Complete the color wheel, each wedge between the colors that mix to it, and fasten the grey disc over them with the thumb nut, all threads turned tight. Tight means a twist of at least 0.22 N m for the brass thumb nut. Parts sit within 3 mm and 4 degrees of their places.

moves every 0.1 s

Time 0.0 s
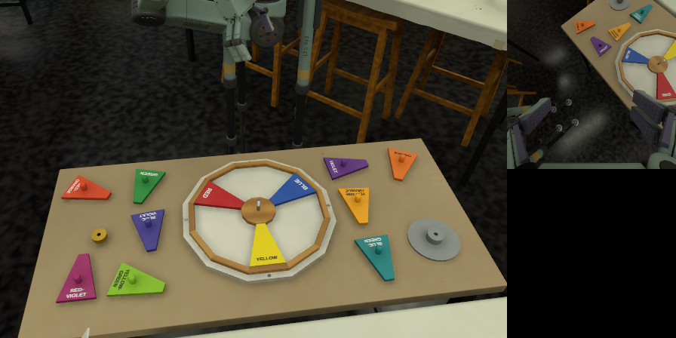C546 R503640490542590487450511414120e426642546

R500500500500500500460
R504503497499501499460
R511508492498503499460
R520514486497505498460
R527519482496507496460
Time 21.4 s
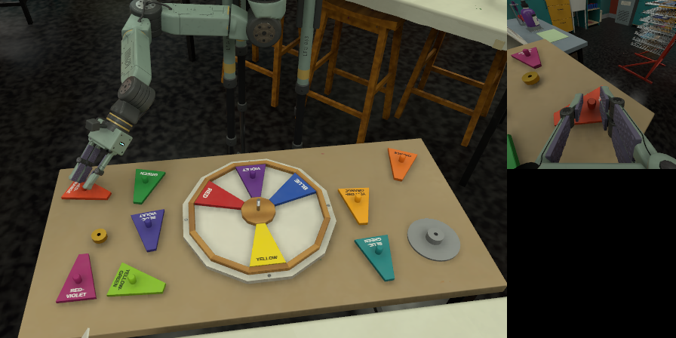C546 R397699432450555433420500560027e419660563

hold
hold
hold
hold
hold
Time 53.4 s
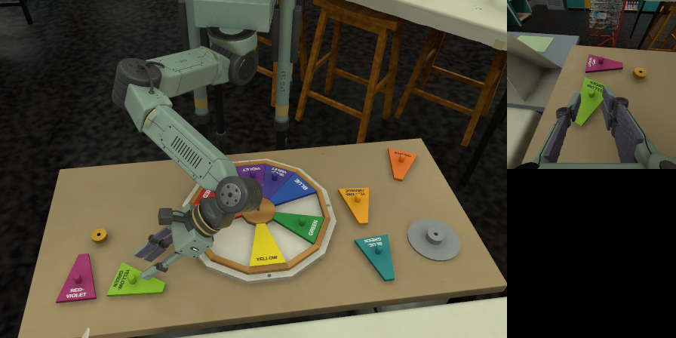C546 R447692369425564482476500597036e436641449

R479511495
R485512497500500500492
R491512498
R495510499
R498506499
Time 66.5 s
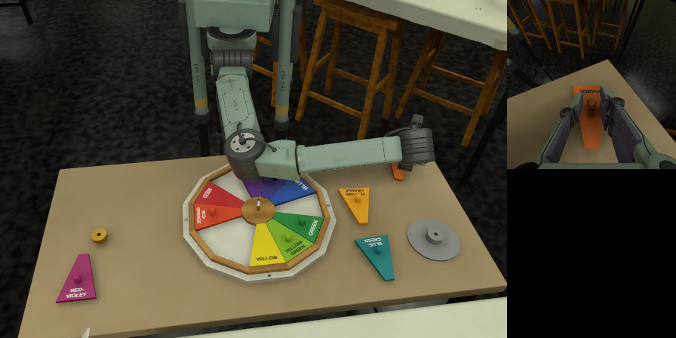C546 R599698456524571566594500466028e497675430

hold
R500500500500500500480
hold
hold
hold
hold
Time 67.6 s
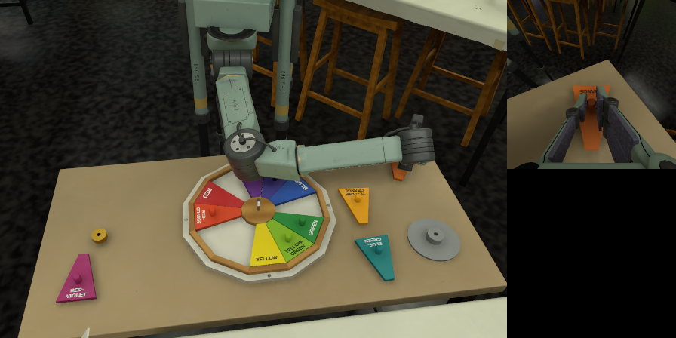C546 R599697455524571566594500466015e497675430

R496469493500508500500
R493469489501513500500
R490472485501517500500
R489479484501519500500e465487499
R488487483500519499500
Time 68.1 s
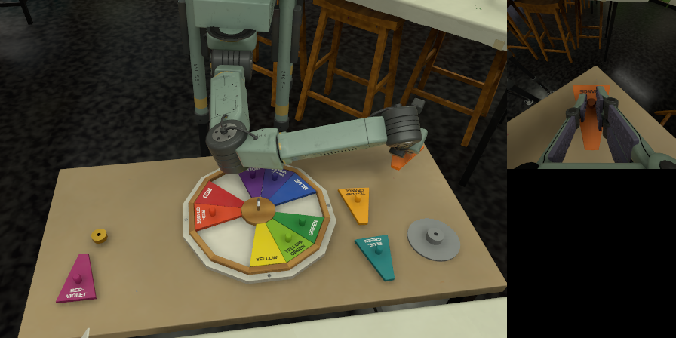C546 R595683449539571559583500444015e486667429

R488493483500519499500
R487496482500520500500
R486499483501520500500
R486500482501520500500
R486501482500519500500
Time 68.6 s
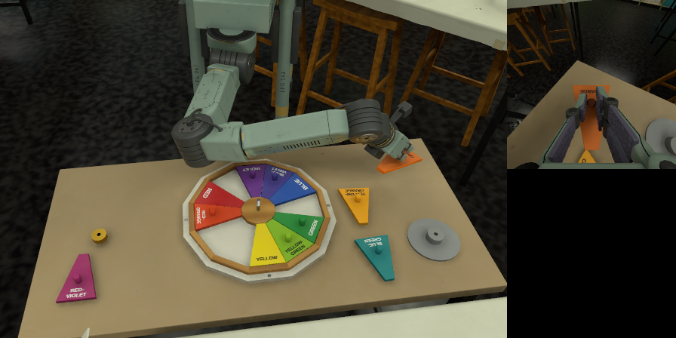C546 R588681440558571541558500419015e468665431

R485500482500519500500
R484500482500519500500
R483500482500520500500
R483500483500520499500
R482499483500519499500
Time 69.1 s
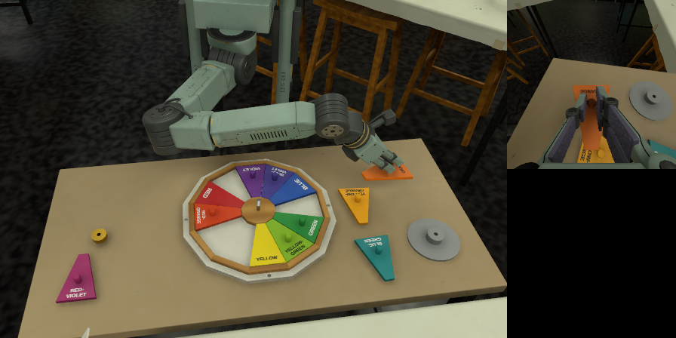C546 R580681431569570519526500403015e451660436

R481500483500519500500
R481500482500520500500
R481500483500520500500
R480499483500519500500
R479500484500519500500
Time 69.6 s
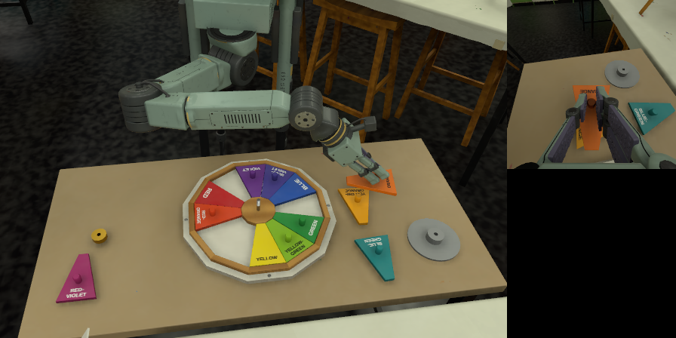C546 R570681422571570493490500400015e438651445

R479500484500519500500
R478500484500520500500
R478499485500520500500e487478517
R478500485499519500500e489482515
R477500485499520500500e489493511
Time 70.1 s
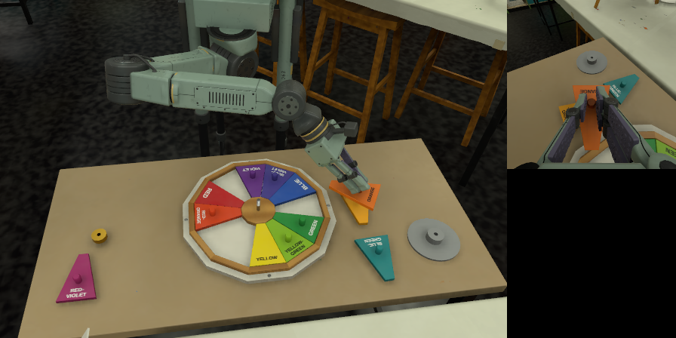C546 R558681414565570469457500410015e430640454

R476501486500520500500e491499509
R476500486500520500500e492500507
R476500487500520500500e493505504
R475499487500520500500e494503504
R475500488500520500500e496495506
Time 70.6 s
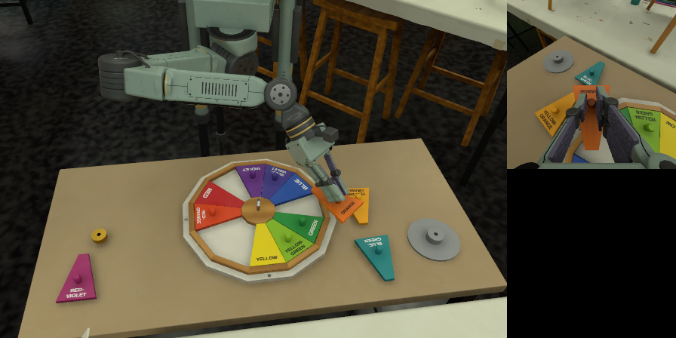C546 R545681407550569448428500431015e426641457

R475500489500520500500
R475500490500519501500e499498502
R474500490500519501500e499507497
R474500490500520500500e500503498
R475500491499520500500
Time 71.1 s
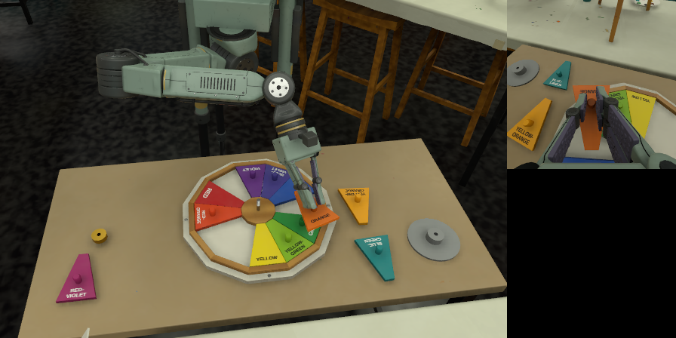C546 R532681402529569434408501460015e425640459

R474500492499520501500
R474500493500520500500e503502496
R474500494500520500500e503508493
R474501495500519500500e504501496
R474500495500520501500e506492498
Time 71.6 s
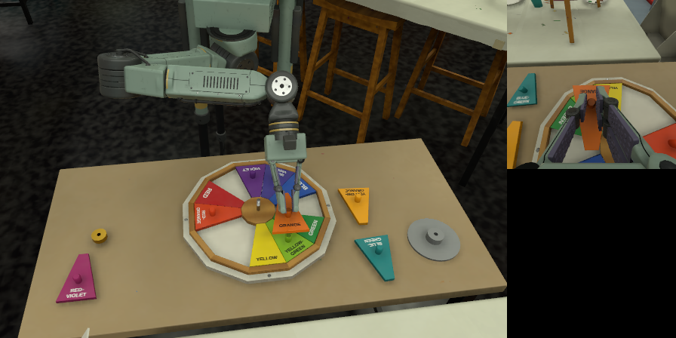C546 R518681398504569427400501495015e426640458

R474500496500520501500
R475500496500520501500
R475500496500520500500
R475500497500520500500
R475500498499520501500
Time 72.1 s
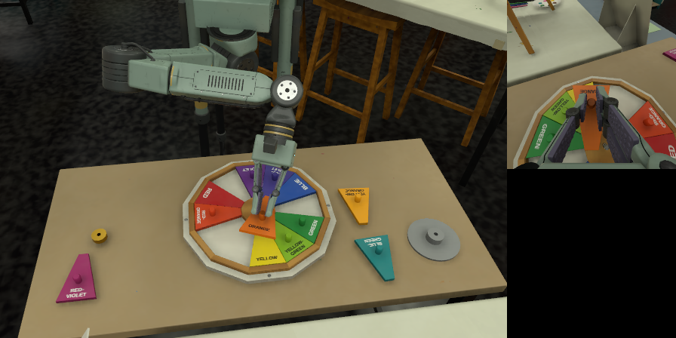C546 R504681396478568431405500531015e429636457

R475500499499520501500
R476501500500520500500
R476501500500520500500
R478504501500519501500
R479507501500518501500e507492498
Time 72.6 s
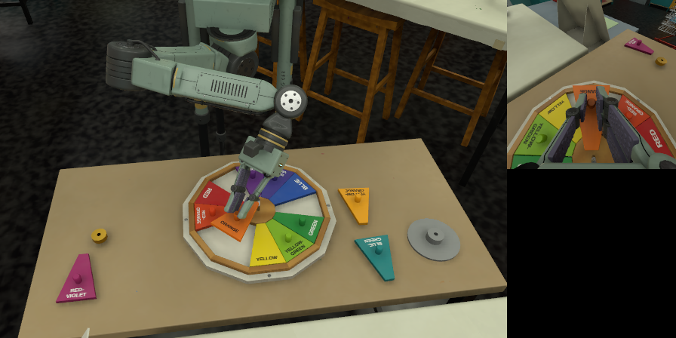C546 R492682396455568442421500562015e433633456

R481509501500516500500e507493498
R485510501500513500500
R488513501500511500500
R490515501500509500500
R494513501500506500500
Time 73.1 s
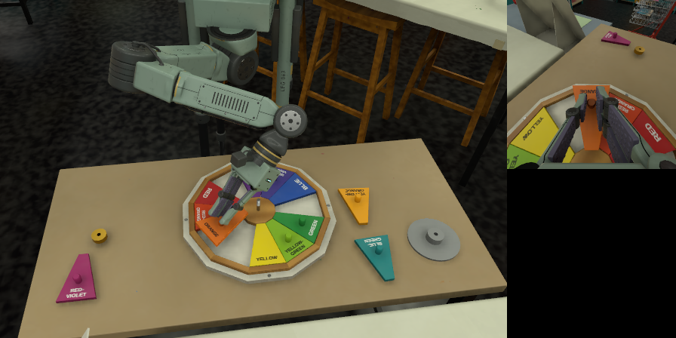C546 R484688397442568454438500579015e435633454

R497511501
hold
R500502500
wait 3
R500500500
hold
hold
R500501500
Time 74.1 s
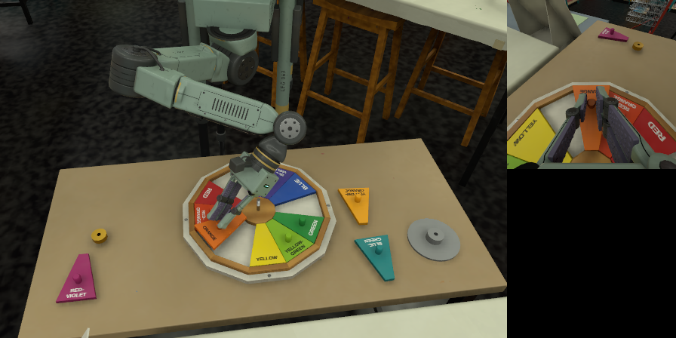C546 R483691397441568456440500580015e435635453

R501502500499501501500
R501503500499501502500
R501504500498500502500
R501504501498500502500
R501505501499500502500
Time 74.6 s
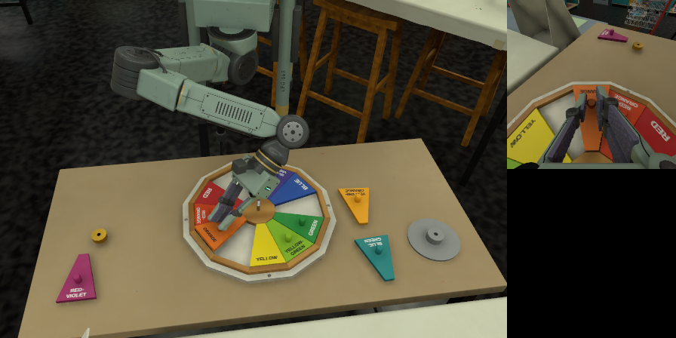C546 R484693397439565454440500580015e437635451

R501504501
R501503501
R501502501501500499500
R500503500502500497500
R499504499504500495500
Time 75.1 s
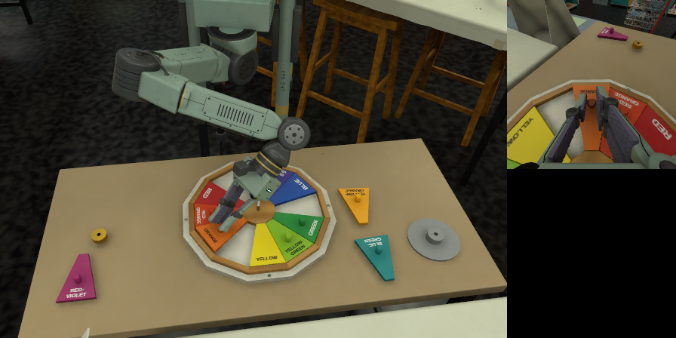C546 R484694397439566455441500580015e437636451

R498505499504500494500
R499504499503500495500
hold
hold
R500500500500500500510
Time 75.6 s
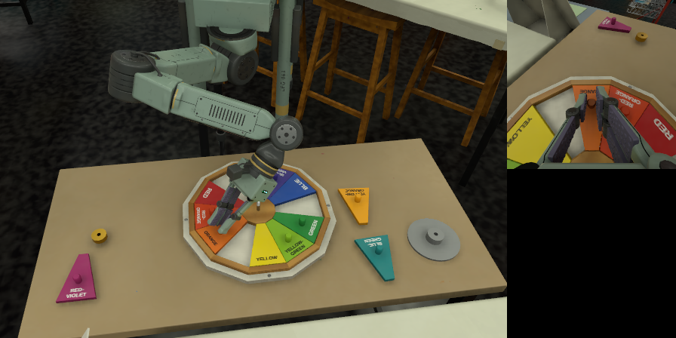C546 R483695397444571458441500580015e434637452

R500500500500500500517
hold
hold
hold
hold
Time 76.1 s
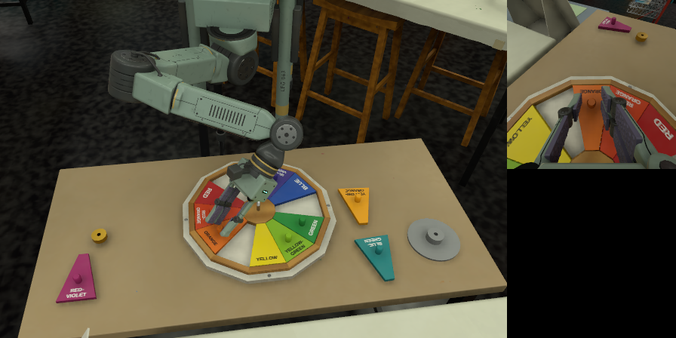C546 R483696397444571458441500580032e434637452

hold
R502489499500498500500
R505480498500495500500
R511476496500490501500
R516479494500485501500
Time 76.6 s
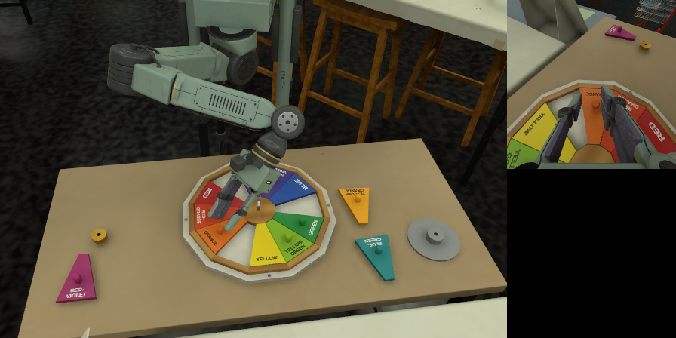C546 R487688395448571453433500574032e434634454

R521482493499482501500
R522487493499481501504
R522493493499481501500
R523497493498480500500
R523499494498480500500
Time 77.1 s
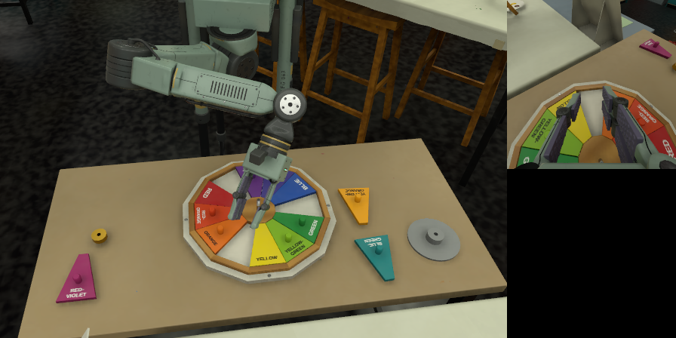C546 R498683392466569436412500547036e433632456

R523500495499480500500e491516499
R523500496499480500500e491527495
R523501496498480500500
R523500496498481500500
R524500496498480500500
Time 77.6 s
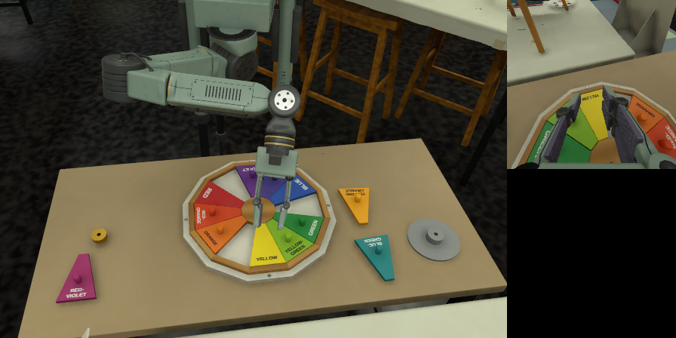C546 R510683389490567427401500513036e429641455

R523500497499480500500
R523500497499480500500
R523499498498480499500
R523500499498480499500
R522500499499480499500
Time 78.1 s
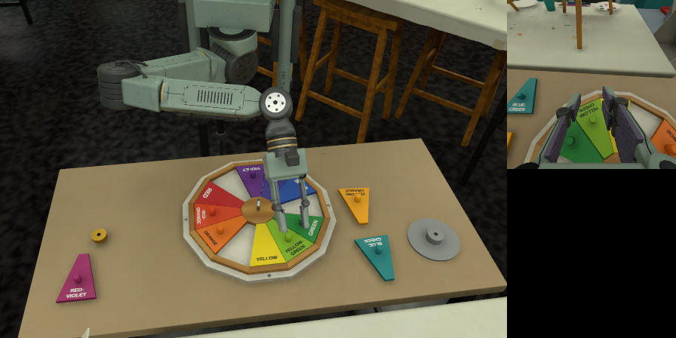C546 R523683388517565426403500477036e425646456

R523500499499480499500
R523500499499480499500
R522500500498480499500
R521500500499481499500
R522500501499480499500
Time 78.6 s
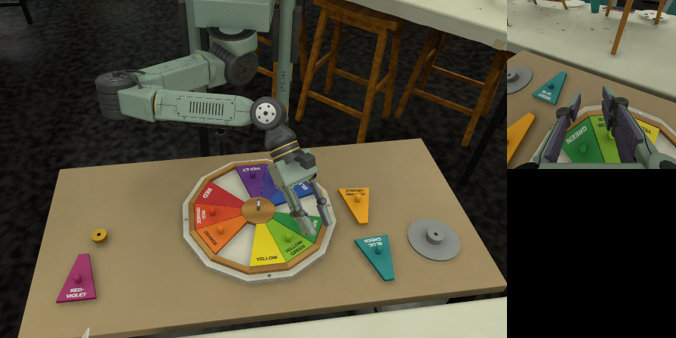C546 R534683388543564436417500444036e423653456

R523500501499480499500
R522501501499480498500
R521502502499480498500
R521503502499480499500
R520504502499481499500
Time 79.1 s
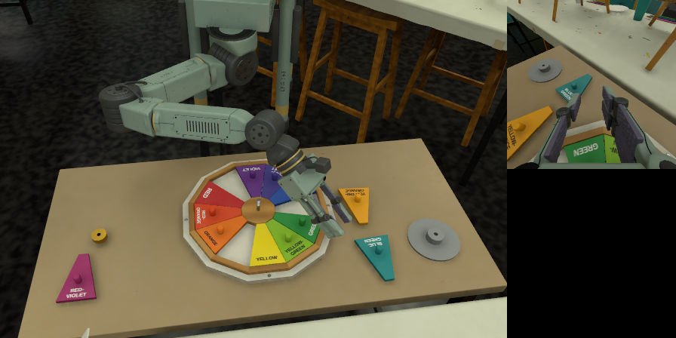C546 R546684389564562454442500419036e424660453

R519506502499482499500
R516507502499484499500
R514508502499486499500
R512509502500488499500
R509510502500491499500
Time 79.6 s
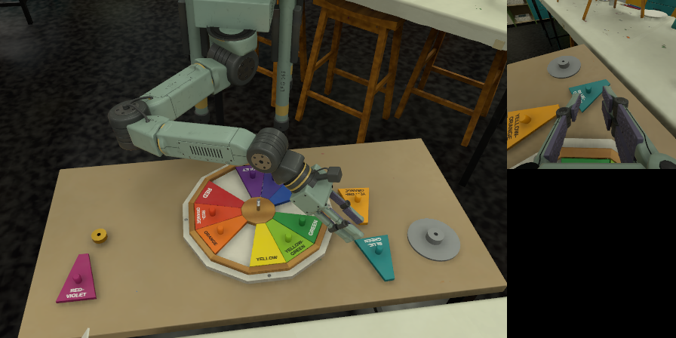C546 R554688390575560472465500406036e429669449

R506510501500494499500
R504510501
R501506500500499500500
hold
hold
hold
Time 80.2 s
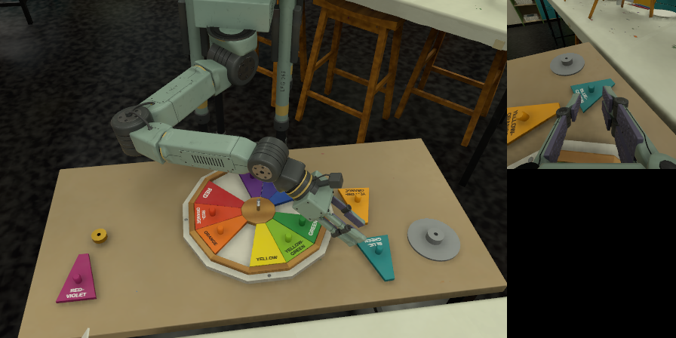C546 R555691390576559475469500405036e430673448

hold
R508501497
R517502494
R524506493
R524509493
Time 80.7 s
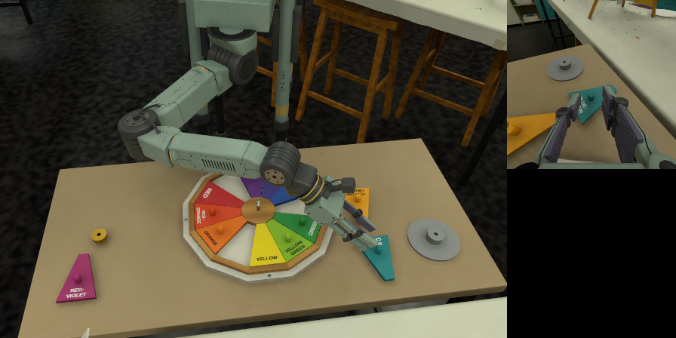C546 R562693388576560475469500405036e435672444

R520512494
R515513495500500500492
R509512497
R504509498
R501505500
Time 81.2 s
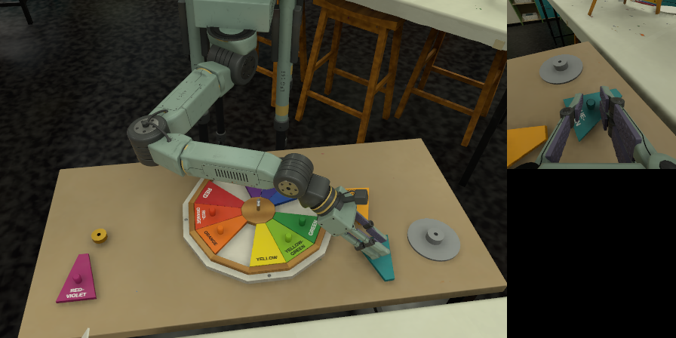C546 R568698385576560475469500405028e441674441

hold
hold
R500500500500500500480
hold
hold
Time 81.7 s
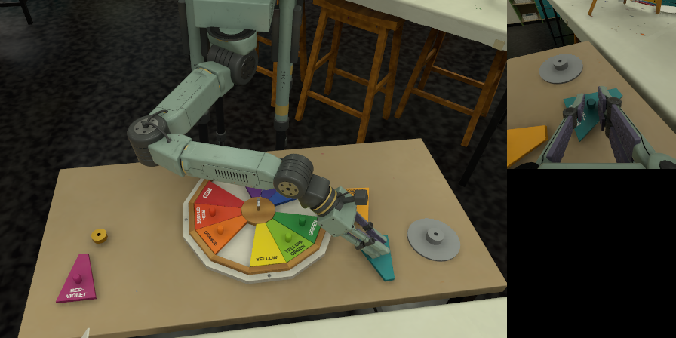C546 R568699386576560475469500405018e441675441

hold
hold
hold
hold
hold
R499490501500501500500
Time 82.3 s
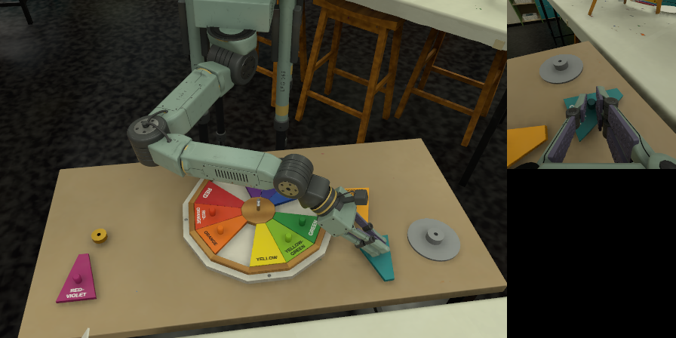C546 R568699386576560475469501405015e441675441

R498480502500503500500
R495471505500507500500
R491468507500512500500
R488472510500516500500
R486478512501517500500
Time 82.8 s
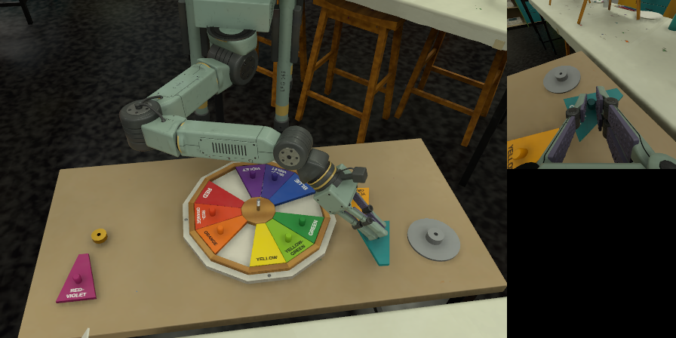C546 R564685389571560463454501411015e437662443

R486485512501518500500
R486491512501519500500
R486496512501519500500e498480506
R486498512501519500500e500483504
R485499511501519500500e502486502
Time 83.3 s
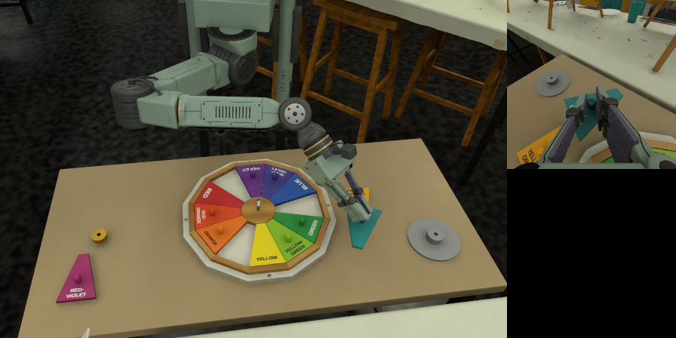C546 R557681395555560443427502431015e434651447

R485500512501519500500e506487500
R485500512501519500500e508485499
R486500512501519500500
R486500512500519500500
R486501513500519500500
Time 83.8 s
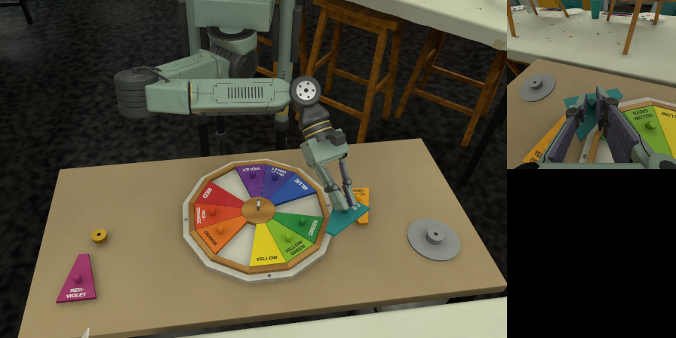C546 R549680401534560428409503460015e438644447

R485501513501519500500
R485501513501519500500
R485501513501519500500
R485502513501519500500
R485503513501519500500
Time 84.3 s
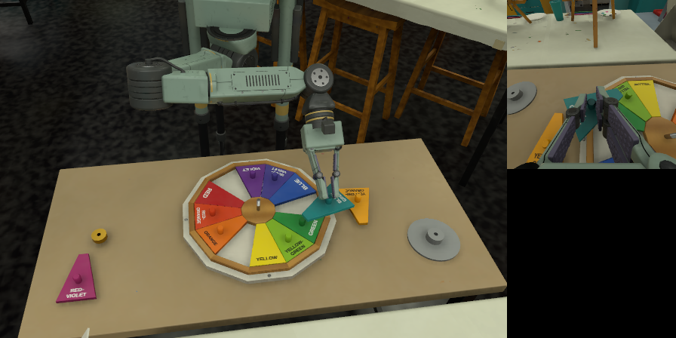C546 R541681408509560421400504492015e446637444

R485504514501520500500
R486506513501518501500
R487508512501517501500
R488510510501515500500e519496496
R490511509501513500500
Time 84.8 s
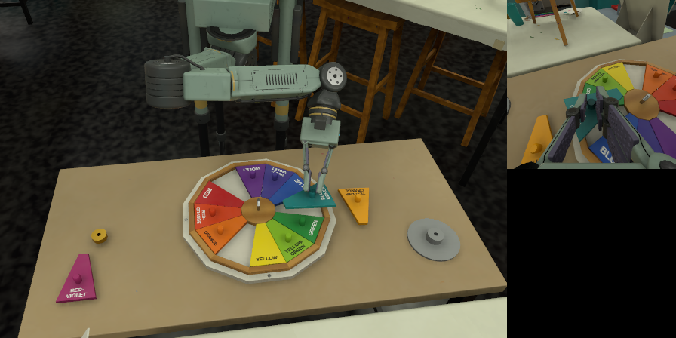C546 R534684415484561422403505524015e457634441

R492513508501510500500
R494514507501508499500
R496513504500505499500
R498511502500503500500
hold
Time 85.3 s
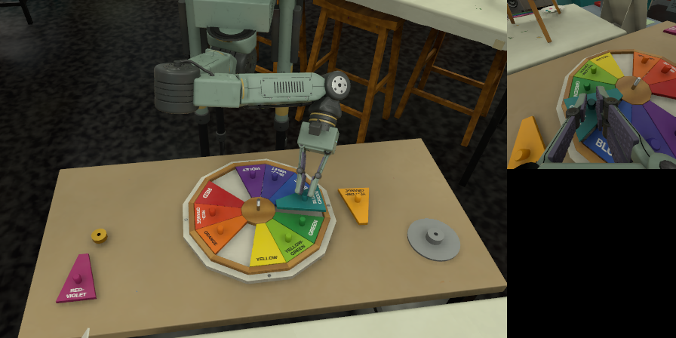C546 R531690418475561425407505536015e461636439

R500502500
hold
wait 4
R500501500500500499500
R500502500
R500503500500500498500
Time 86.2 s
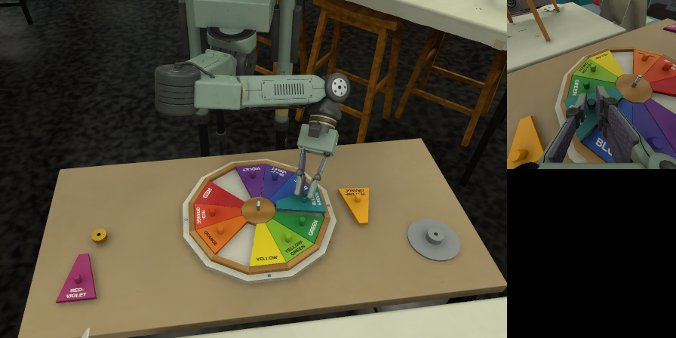C546 R531691418475562425407506536015e461636439

R499504500500500498500
R499504500501500498500
R499504500501500498500
R499504500500500498500
R498503499
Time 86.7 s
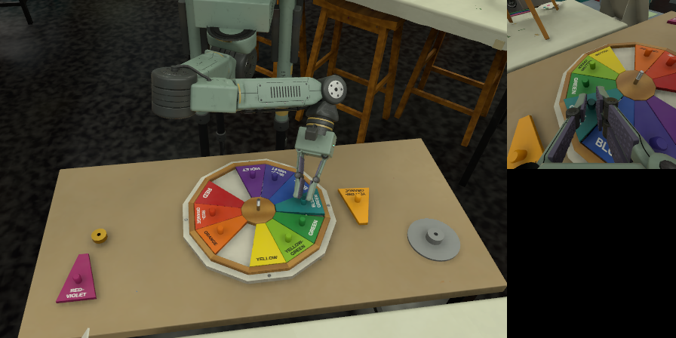C546 R530693417478563426407510536015e459638439

R499502500500500501500
R501503500500500504500
R502504500499500506500
R503505500499500507500
R502504500499500505500
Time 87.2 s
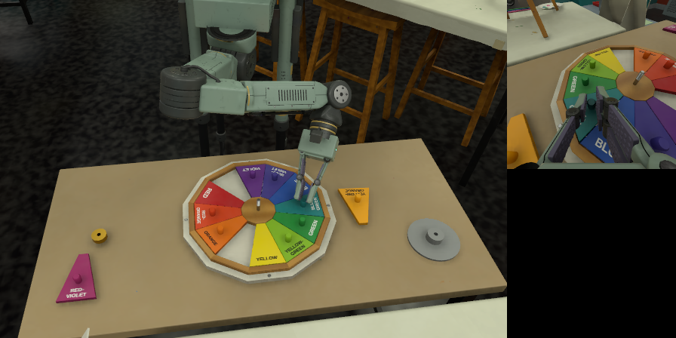C546 R531695417472560425407502536015e463638438

R501502500
hold
hold
R500500500500500500510
R500499500500500500517
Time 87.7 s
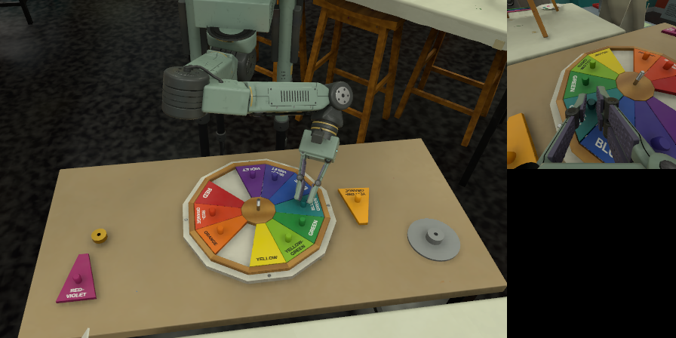C546 R531696417471559425407501536019e465637437

hold
hold
hold
hold
hold
R498491498501499500500
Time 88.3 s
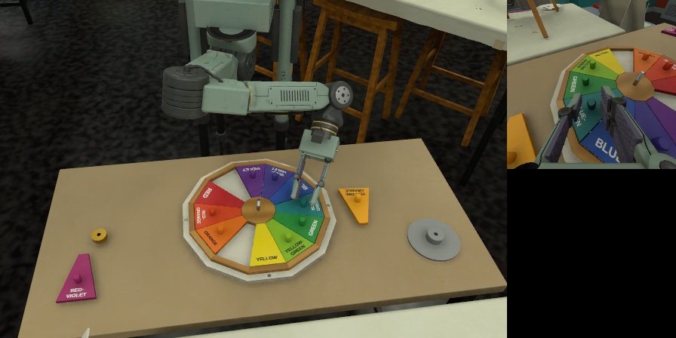C546 R531695417472560425407501536032e465637437

R495481494502498500500
R486474485504495499500
R477475476506492498500
R468482469508489498500
R461489464509487498504
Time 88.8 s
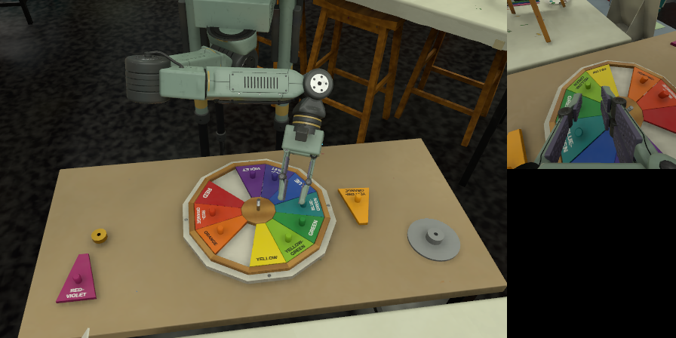C546 R520684406483568429403500523032e444635446

R456495464509486498500
R455499467509486498500
R453500469509486499500
R452500470509486500500
R450501472509485500500
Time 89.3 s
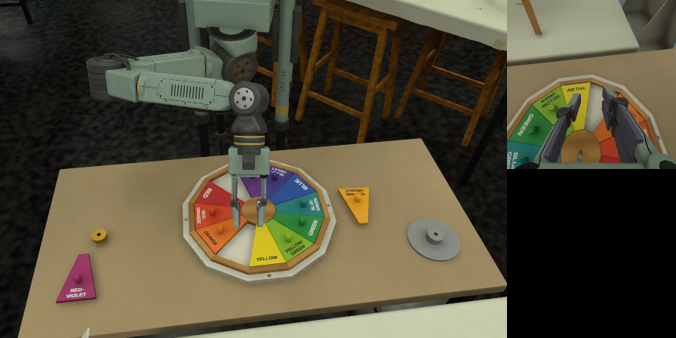C546 R496683390501580440400500498036e417647465

R450501475510485500500
R448501477510485501500
R447500479510485502500
R446500480510485503500
R447500482510485504500
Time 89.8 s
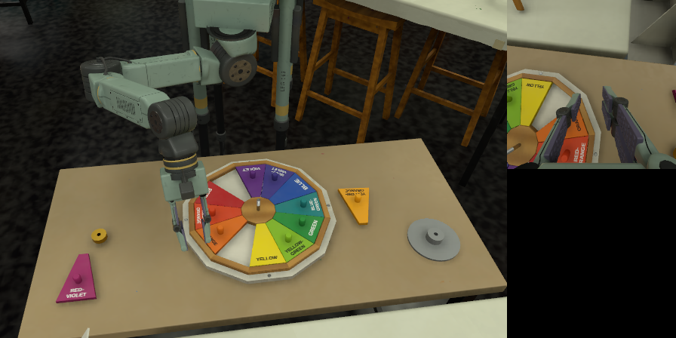C546 R468684379513590458404501472036e409655474

R446501484510485505500e503503494
R445501485510484505500
R447501487510484506500
R448500489510484507500
R452500497509484507500
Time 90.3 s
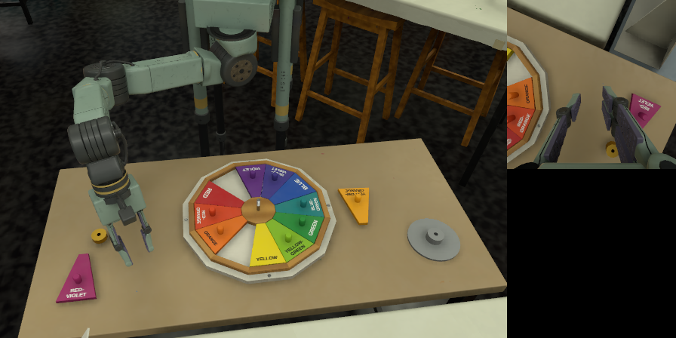C546 R440684372514597480416501445036e412654469

R454501504509484508500
R457502502508485508500
R457503494508486508500
R460505488507487508500
R465508486505489508500
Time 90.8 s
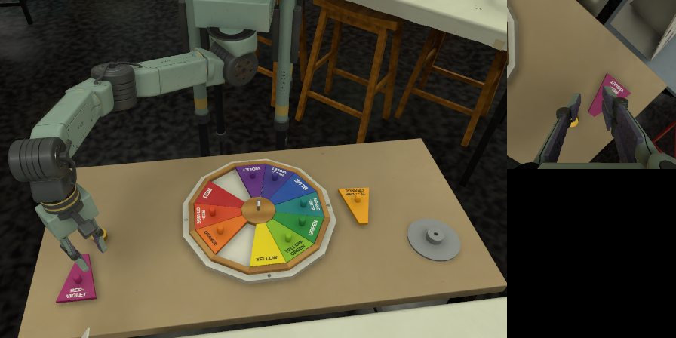C546 R418686370507600496433502426036e420650460

R472510488503491507500
R478511490503493506500
R486510493
R494509496501498503500
hold
